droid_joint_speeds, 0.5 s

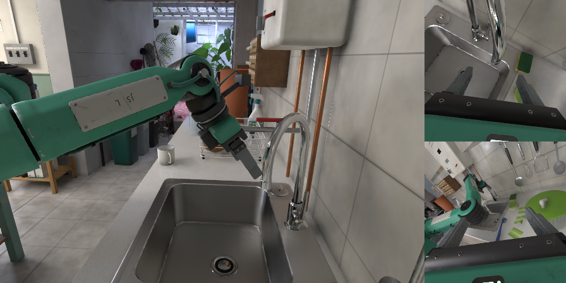R joints 46 20 -5 110 -83 84 -3, 566 -113 1336, 12 98 -16, 92 -17 -36, 110. L joints 85 -21 76 112 106 72 -27, 525 592 1182, 25 51 -82, 90 -44 1, 84. Torso joints 745. Camera 833 220 1388, -71 63 -32, 66 75 1

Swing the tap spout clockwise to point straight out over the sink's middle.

[0.00, 0.00, 0.00, 0.00, 0.00, 0.00, 0.00, 0.00, 0.00, 0.01, 0.01, -0.02, 0.01, -0.01, 0.00, 0.24, 0.000]
